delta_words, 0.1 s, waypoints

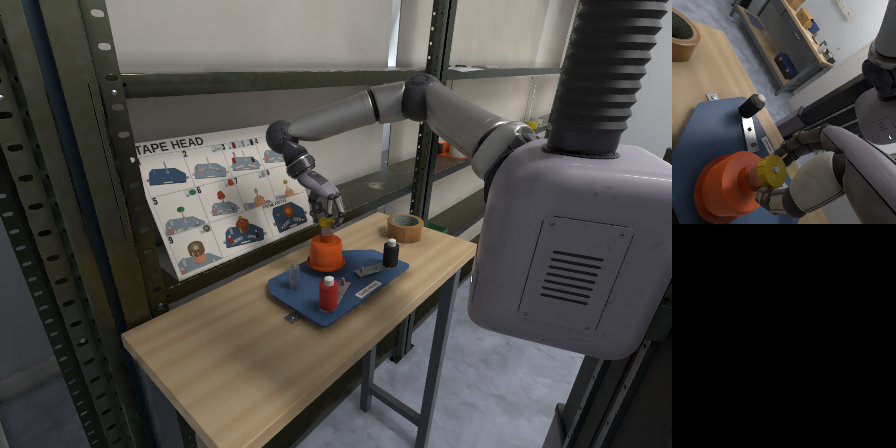R -16 329 742, 0 100 -1, 90 -1 -43, 36, tips 12 15 104, 20 63 105, 5 63 105, -8 34 55. Base. Camera 1370, 1 41 91, 100 -2 0

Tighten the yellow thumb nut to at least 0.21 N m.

R right 1 away 2 cw 2 close 8t500505500i500495500m500495500r500500500 B501500500
